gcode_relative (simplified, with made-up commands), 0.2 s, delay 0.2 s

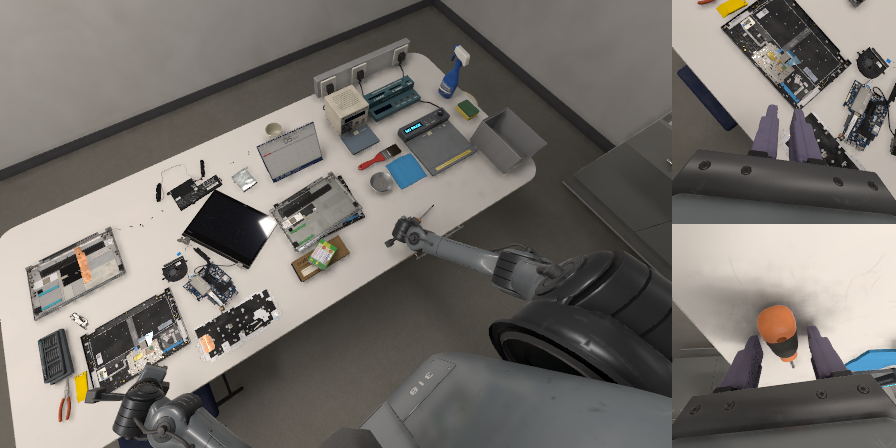R 296 -511 21, 5 -54 -84, 99 10 -1, 56. L 422 429 221, 46 29 -84, 53 -85 0, 18. Base. Camera 203 -35 1013, 28 -23 -93, -63 -78 0

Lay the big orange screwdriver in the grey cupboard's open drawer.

T1 G91 G1 X0.0 Y0.0 Z0.0 A0.0 B0.0 C0.0 S15.9
